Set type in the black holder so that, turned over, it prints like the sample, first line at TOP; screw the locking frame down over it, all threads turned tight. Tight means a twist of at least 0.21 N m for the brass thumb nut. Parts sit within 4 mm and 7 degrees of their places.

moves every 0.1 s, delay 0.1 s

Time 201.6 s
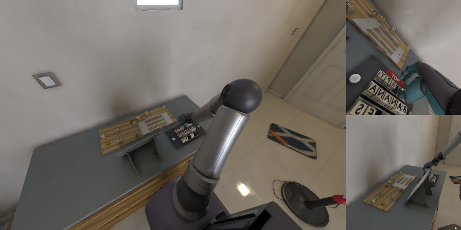C544 R514668398511598514445494584027t515526624i523568626m506567625r490541562l478540557e542549321 E469544

R417499528497494503500r500500502
R417499528496494503500r500500502l501500501
R417499528496495503500r500500502
R418498528496495503500
R417498528497494502500r500499501l500499501
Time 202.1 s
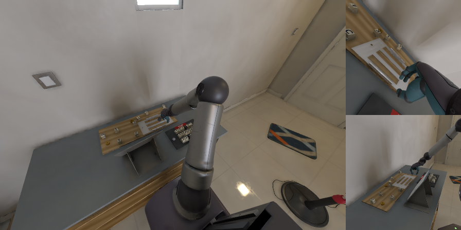C544 R479668410506599509439497579026t515527624i523568626m506567625r490541565l479540559e527555335 E469544

R417499528497494502500r500499501
R418501528497494503500
R420503527496495503500
R423504526496495503500
R432504523497495502500
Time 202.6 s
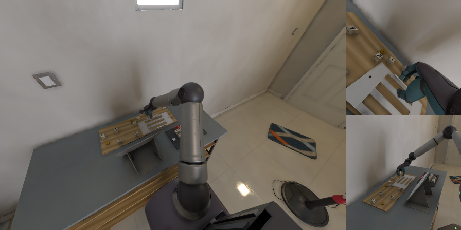C544 R445669422502600503433499574026t515527624i523568626m506567625r490540566l479539560e513571348 E469544

R444504518498496502500
R462503512
R478502507500499501500
R490501503
hold
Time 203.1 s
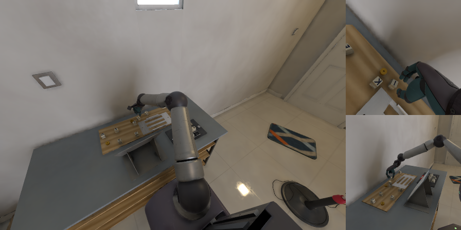C544 R425671428500600500429500571026t515527624i523568626m506567625r490540566l479539560e503582353 E469544

hold
R501499500
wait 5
R501498500
hold
hold
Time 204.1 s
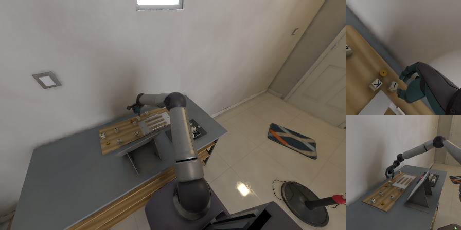C544 R425671429500600500429500571026t515527624i523568626m506567625r490540566l479539560e503582353 E469544

R501499499
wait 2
R499508499500499500500t500498500i500502500m500502500
R497518499
R495526499t500498500
R496528500500499501500
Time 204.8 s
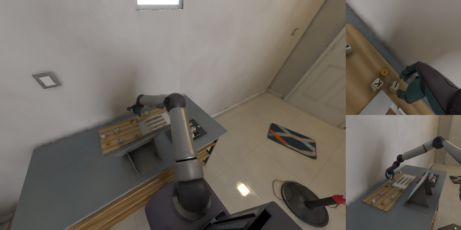C544 R424675429500600500429500570029t515525624i523569626m507569625r490540566l479539560e502585354 E469544

R498522499
R500515499
R500507500
hold
hold
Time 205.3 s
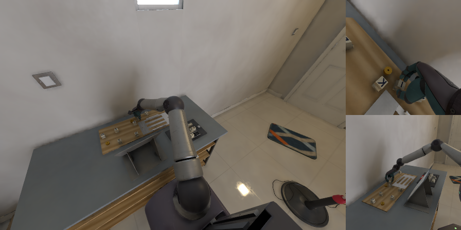C544 R423682429499600500428500570030t515525624i523570626m507569625r490540566l479539560e501589356 E469544

R501499499
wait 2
Rt500505500i500494500m500495500
R501500499
R500501499t500505500i500493499m500495500
Rt500504500i500493499m500495500
Rt500499500i500499500m500495500
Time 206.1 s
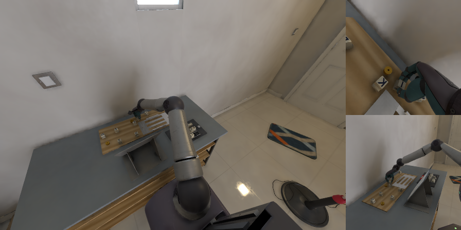C544 R423682429499600500428500570020t515529624i524564625m507564625r490540566l479539560e501589356 E469544

R501498499t500501500m500499500
R501491499t501507498i499498499m500499499r500500499l500501499e503498500
R501482499t501513497i499495498m499497498r500500497l501500497e505494499
R501471500t501514496i499494498m499495497
R502466499r500500497l501501497
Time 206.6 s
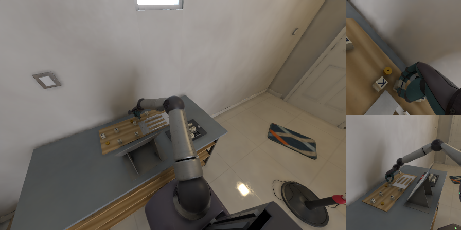C544 R423679428500600500428500570018t515530624i523563625m506563625r490540564l479539558e502587355 E469544

R506467498500501500500i499493498m500494498r500500497l501501497
R514472496
R529482492499502500500r500500497l500500498
R544490488499503500500
R560495484500504500500r500501497l500500498
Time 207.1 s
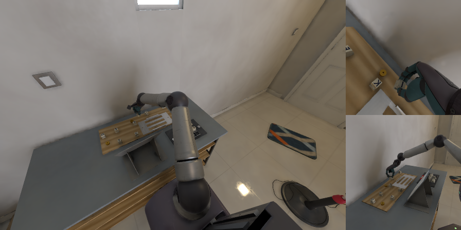C544 R429668427500600500429500571018t515530624i523563625m506563625r490540560l479540554e509578352 E469544

R571497481500505500500
R578499479500506500500
R580500478499506500500r499501498l500501499
R580500478499506500500
R580500478500506500500
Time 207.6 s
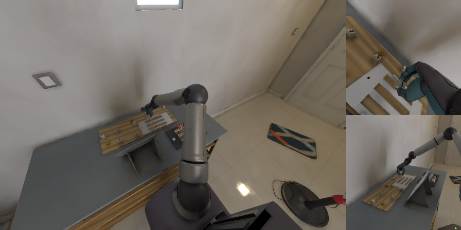C544 R459667419499600500435500576018t515530624i523563625m506563625r490541557l479540552e529565343 E469544

R580500478500506499500r500502499l500501499
R580500478500506499500
R580500479499506500500
R580501478499506500500
R579502479499505500500e558504466
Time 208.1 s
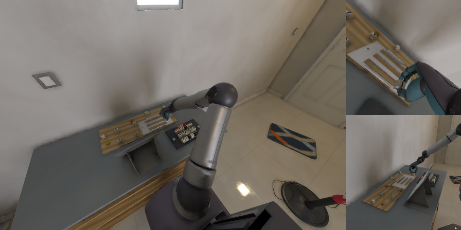C544 R492668411500600500442500582018t515530624i523563625m506563625r490543556l478542551e550560331 E469544

R576503479500505500500e555507465
R566504482500505500500e548509468
R555504485500504500500
R536504489
R522503493
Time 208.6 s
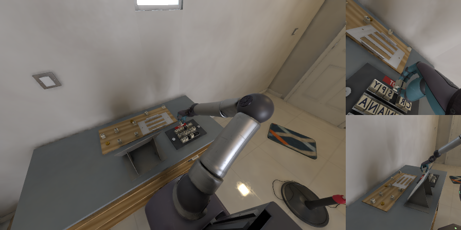C544 R521669403500600500448500585018t515530624i523563625m506563625r490543556l478542551e569564318 E469544

R510504496500501500500
R504506498
R501507499
R499506499
R500504499
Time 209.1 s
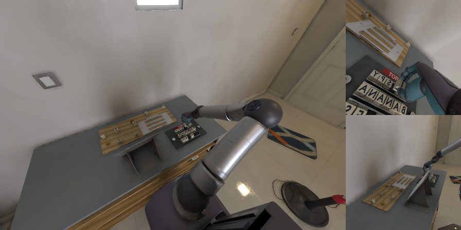C544 R525672402499600500449500586018t515530624i523563625m506563625r490543556l478542551e571565318 E469544

R500502499
R500501499
hold
hold
hold
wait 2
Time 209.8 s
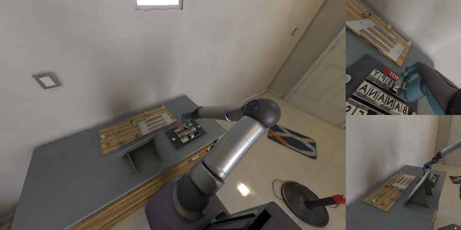C544 R524673402500600500449500586018t515530624i523563625m506563625r490543556l478542551e571565318 E469544

R499499499
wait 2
R500504498501500500500
R500509498502500501500
R499513498503500501500
R499514498
R499512499
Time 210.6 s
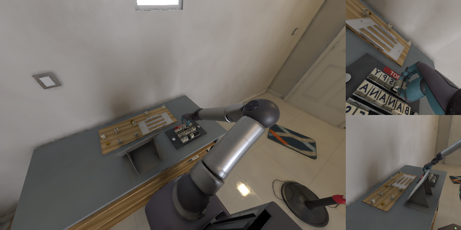C544 R524677402499600502449497586018t515530624i523563625m506563625r490543556l478542551e571567320 E469544

R500511499
R500509499
R500509499
R500508499t500512497m500493497
R500507499
